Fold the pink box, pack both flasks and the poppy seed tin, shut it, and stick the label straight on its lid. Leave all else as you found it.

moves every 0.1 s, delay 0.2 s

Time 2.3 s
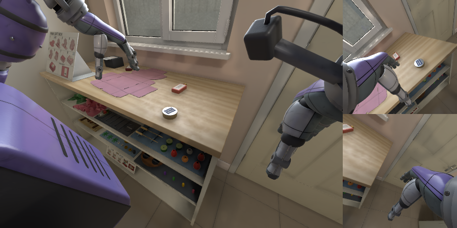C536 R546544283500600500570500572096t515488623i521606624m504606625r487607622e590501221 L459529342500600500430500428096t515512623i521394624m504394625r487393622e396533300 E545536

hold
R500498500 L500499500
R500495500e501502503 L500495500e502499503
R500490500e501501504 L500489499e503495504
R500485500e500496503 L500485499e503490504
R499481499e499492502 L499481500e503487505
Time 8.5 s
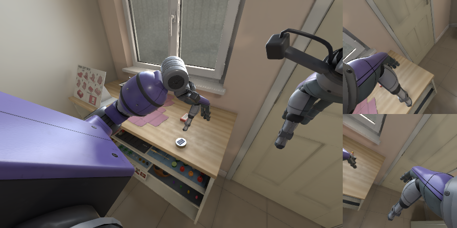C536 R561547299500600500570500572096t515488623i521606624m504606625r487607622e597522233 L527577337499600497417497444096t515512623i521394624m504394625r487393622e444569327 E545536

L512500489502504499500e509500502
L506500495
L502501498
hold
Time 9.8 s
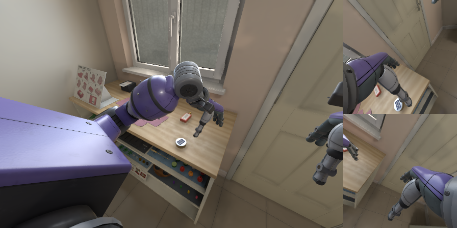C536 R578559285500600500562500579096t515488623i521606624m504606625r487607622e609527207 L533578332500600500414500449096t515512623i521394624m504394625r487393622e448569328 E545536

R533523471500495500500
R533523472500495500500
R533523472499494500500
R533523472499494500500
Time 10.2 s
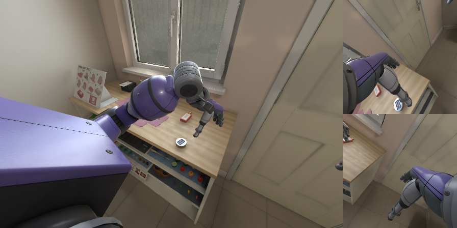C536 R592569272500600500555500584096t515488623i521606624m504606625r487607622e610535184 L533578332500600500414500449096t515512623i521394624m504394625r487393622e448569328 E545536

R531522474500495500500
R520514483
hold
hold
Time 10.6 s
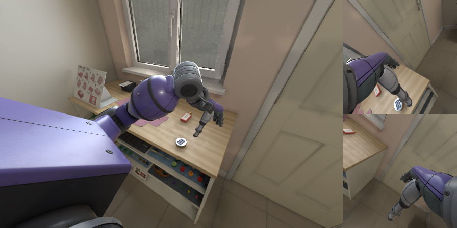C536 R604578262500600500549500587096t515488623i521606624m504606625r487607622e606539167 L533578332500600500414500449096t515512623i521394624m504394625r487393622e448569328 E545536

hold
hold
hold
Re500505501
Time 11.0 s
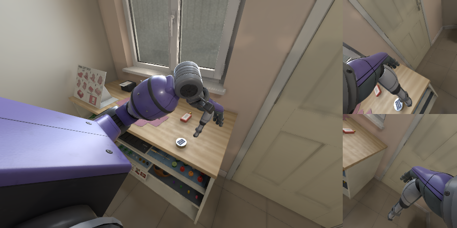C536 R605578262500600500549500587096t515488623i521606624m504606625r487607622e607539167 L533578332500600500414500449096t515512623i521394624m504394625r487393622e448569328 E545536

Re500512502
Re500517503
Re500519504 L500500500
Re499521505
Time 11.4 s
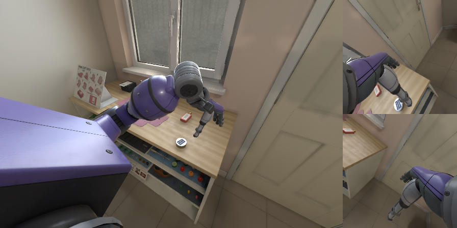C536 R605577262500600500549500587096t515488623i521606624m504606625r487607622e607543167 L533578332500600500414500449096t515512623i521394624m504394625r487393622e448569328 E545536

Re498522506
Re497524507
Re497526509
Re496527511
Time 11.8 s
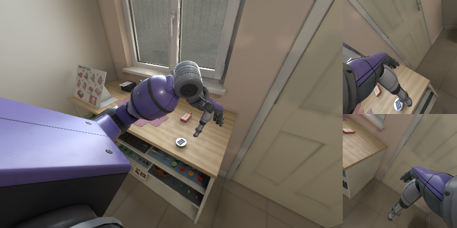C536 R605577262500600500549500587096t515488623i521606624m504606625r487607622e606553170 L533578332500600500414500449096t515512623i521394624m504394625r487393622e448569328 E545536

Re495528513
Re493530515
Re493525514
hold
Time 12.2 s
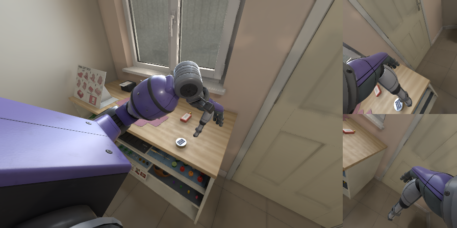C536 R604577262500600500549500587096t515488623i521606624m504606625r487607622e603565175 L533577332500600500414500449096t515512623i521394624m504394625r487393622e448569328 E545536

R500500500
hold
hold
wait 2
B500502500
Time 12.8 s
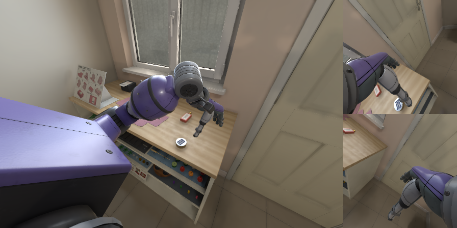C536 R605578262500600500549500587096t515488623i521606624m504606625r487607622e602568177 L533578332500600500414500449096t515512623i521394624m504394625r487393622e448569328 E545536

B500505501
B501508502
B501510502
B501512502
B501514502
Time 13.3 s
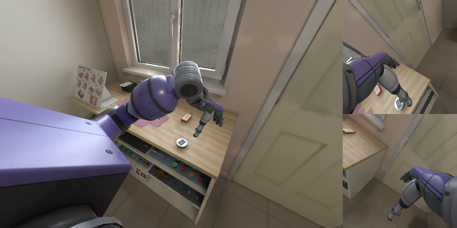C536 R605578262500600500549500587096t515488623i521606624m504606625r487607622e602568177 L533578332500600500414500449096t515512623i521394624m504394625r487393622e448569328 E545536

B502516503
B502518504
B502520504
B502522504
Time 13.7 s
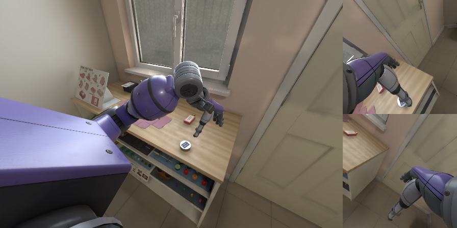C536 R605577262500600500549500587096t515488623i521606624m504606625r487607622e602568178 L533578332500600500414500449096t515512623i521394624m504394625r487393622e448569329 E545536

B502524504
B502526505
B502528505
B503530506
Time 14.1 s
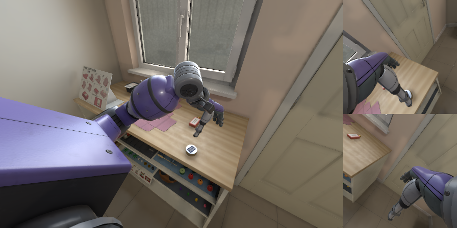C536 R605578262500600500549500587096t515488623i521606624m504606625r487607622e602568178 L533578332500600500414500449096t515512623i521394624m504394625r487393622e447569329 E545536

B503532506
B503533506
B503534506
B503535507
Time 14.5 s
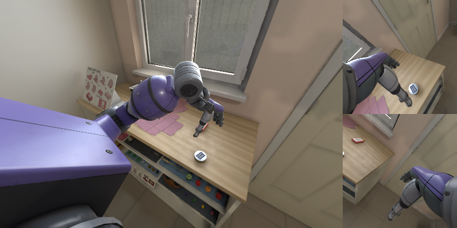C536 R605578262500600500549500587096t515488623i521606624m504606625r487607622e602568177 L533578332500600500414500449096t515512623i521394624m504394625r487393622e448569328 E545536

B503536507
B503538507
B503538507
R500500500 B504538507
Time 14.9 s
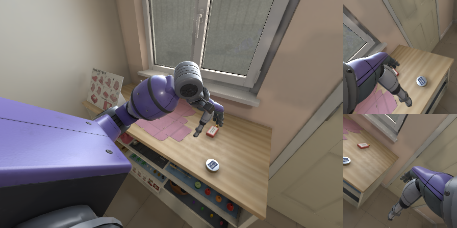C536 R605578262500600500549500587096t515488623i521606624m504606625r487607622e601568179 L533578332500600500414500449096t515512623i521394624m504394625r487393622e447569330 E545536

B504539507
B504540507
B503540508
B503541508
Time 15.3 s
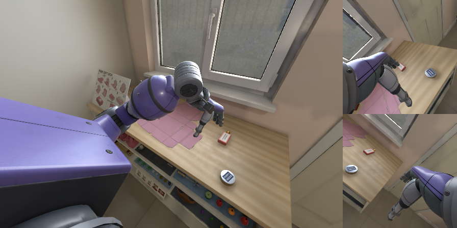C536 R605578262500600500549500587096t515488623i521606624m504606625r487607622e601568179 L533578332500600500414500449096t515512623i521394624m504394625r487393622e447569330 E545536

B503540507
B504541507
B504541508
B503540508
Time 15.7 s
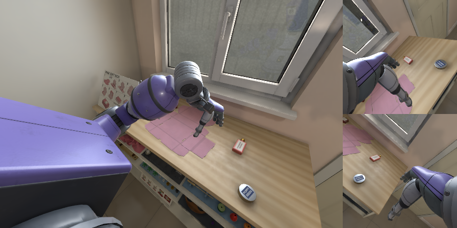C536 R605578262500600500549500587096t515488623i521606624m504606625r487607622e601568179 L533578332500600500414500449096t515512623i521394624m504394625r487393622e447569330 E545536

B503539507
B503539507
B504538507
B504537507
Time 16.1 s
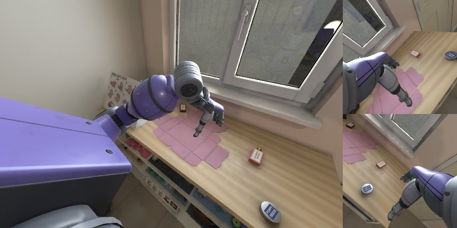C536 R605578262500600500549500587096t515488623i521606624m504606625r487607622e601568179 L533578332500600500414500449096t515512623i521394624m504394625r487393622e447569330 E545536

B503536507
B503535507
B503534506
B503533506
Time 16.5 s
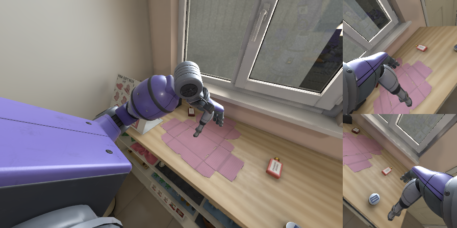C536 R605578262500600500549500587096t515488623i521606624m504606625r487607622e601568178 L533578332500600500414500449096t515512623i521394624m504394625r487393622e447569329 E545536

B503531506
B502529505
B502528505
B502526505
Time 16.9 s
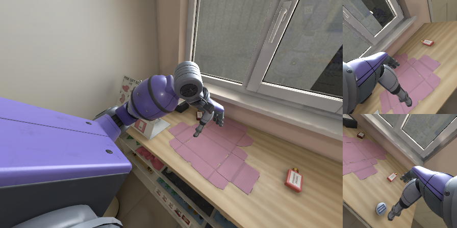C536 R605578262500600500549500587096t515488623i521606624m504606625r487607622e602568178 L533578332500600500414500449096t515512623i521394624m504394625r487393622e447569329 E545536

B502525505
B502522504
B502520504
B502518503
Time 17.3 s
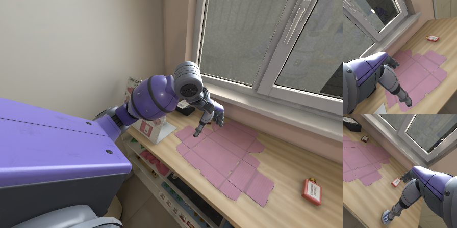C536 R605577262500600500549500587096t515488623i521606624m504606625r487607622e602568178 L533578332500600500414500449096t515512623i521394624m504394625r487393622e448569329 E545536

B502516503
B501514503
B501512502
B501509501
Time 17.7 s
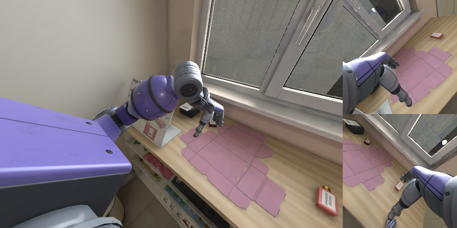C536 R605577262500600500549500587096t515488623i521606624m504606625r487607622e602568177 L533578332500600500414500449096t515512623i521394624m504394625r487393622e448569328 E545536

B501507501
B500505501
hold
hold
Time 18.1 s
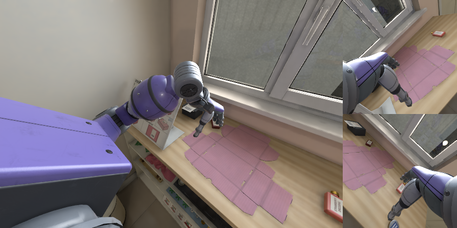C536 R605578262500600500549500587096t515488623i521606624m504606625r487607622e602568177 L533578332500600500414500449096t515512623i521394624m504394625r487393622e448569328 E545536

hold
hold
hold
hold
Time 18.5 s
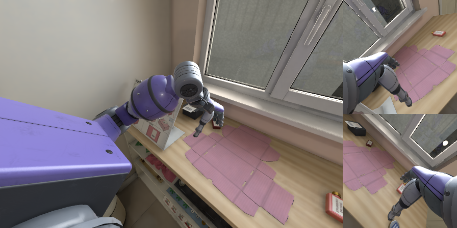C536 R605578262500600500549500587096t515488623i521606624m504606625r487607622e602568177 L533578332500600500414500449096t515512623i521394624m504394625r487393622e448569328 E545536

hold
hold
E497501
E480507
E451518
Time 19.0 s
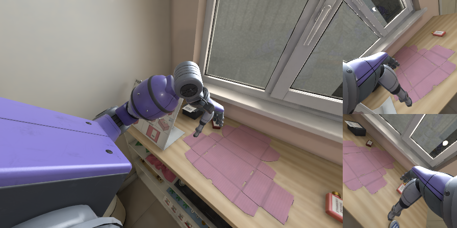C536 R605578262500600500549500587096t515488623i521606624m504606625r487607622e602568177 L533578332500600500414500449096t515512623i521394624m504394625r487393622e448569328 E545536

E417530
E388541
E371546
E370547
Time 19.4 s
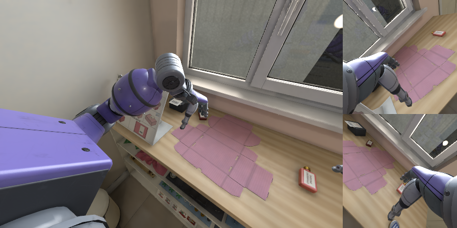C541 R594576286500600500528500596096t515488623i521606624m504606625r487607622e611566202 L508576337500600500428500431096t515512623i521394624m504394625r487393622e427567315 E532541

E385541
E414531
hold
hold
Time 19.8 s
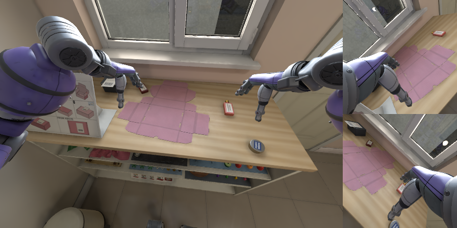C552 R551571328500600500475500597096t515488623i521606624m504606625r487607622e608562265 L451571329500600500473500404096t515512623i521394624m504394625r487393622e392563268 E501552

hold
hold
hold
hold
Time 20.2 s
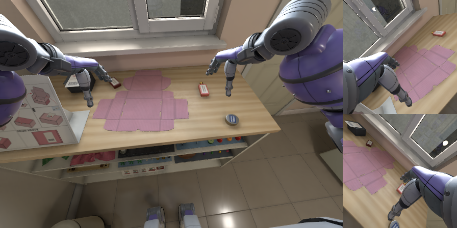C555 R539571334500600500464500593096t515488623i521606624m504606625r487607622e603561278 L439571322500600500485500401096t515512623i521394624m504394625r487393622e388562255 E494554

hold
Li500499500
Lt500505498i500494497m500497498r500499500
Lt499512494i500488494m500490494r500494497
Lt499518489i500479486m500482489r500490494
Lt501519485i500479484m500482487r500481487
Lt499512490m500489492r500486489
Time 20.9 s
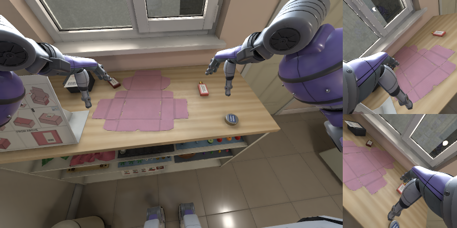C555 R539571334500600500464500593096t515488623i521606624m504606625r487607622e603561278 L439571322500600500485500401096t514523618i521384620m504384619r487388619e388562255 E494554

Lt500506494m500492493
Lr500494494
Lt501501498r500495496
R501500501499501501500 L502505504
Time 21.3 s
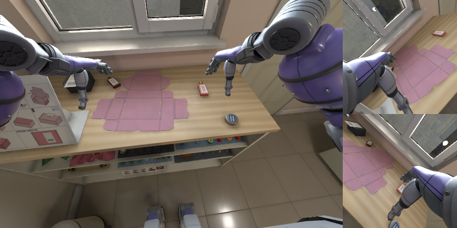C555 R539571334500600500464500593096t515488623i521606624m504606625r487607622e603561278 L439571322500600500485500401096t515536607i521371607m504370609r487373607e388562255 E494554

R502501505497502505500 L506519516500499500500
R504502508494504508500 L511532528
R505502510493505509500 L514537533500499500500
R505501510493505509500 L514537534501499500500
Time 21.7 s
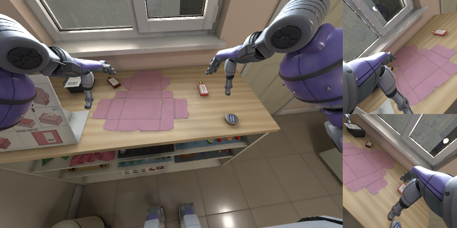C555 R539571335495600497466502594096t515488623i521606624m504606625r487607622e603561278 L441576327500600500486500401096t515536606i521371607m504369608r487369605e390564256 E494554

R504501509493505509500 L513538533501498500500
R504501509494505509500 L513538533
R504502509494505509500 L513537533501499500500
R505502510493505509500 L513538534502499500500
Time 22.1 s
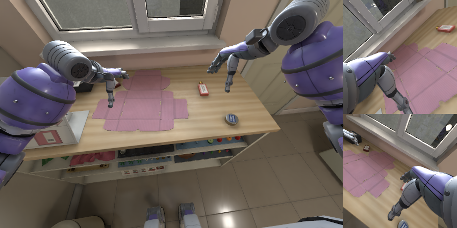C555 R541571339480597486473508596096t515488623i521606624m504606625r487607622e603562278 L447594343501600499488499401096t515536606i521371607m504369608r487369605e401573263 E494554

R505502509493505509500 L513537533502498500500
R505502509494505509500 L513537533
R505502509494505509500 L513537533501499500500
R504502509493505509500 L513537532501498500500
